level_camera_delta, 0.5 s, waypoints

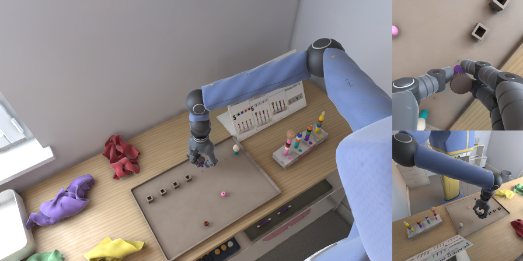R -44 1177 744, -1 100 0, -86 -1 51, 8, tips 0 -16 176, 15 13 178, -15 15 178. Base. Camera 1258, -5 79 61, 100 6 0

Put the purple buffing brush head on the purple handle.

R557484538499460501492t500506498i500494498m500494498 B500500500
